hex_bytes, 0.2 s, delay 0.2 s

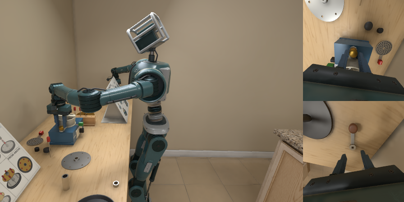R -325 537 1804, 14 98 11, -65 0 76, 44. L -464 486 861, 0 100 1, -100 0 2, 30. Base. Camera 606, 3 33 94, 100 -8 0

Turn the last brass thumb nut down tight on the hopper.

8008008008008008009A87FF8018817FA800687BB4800800800
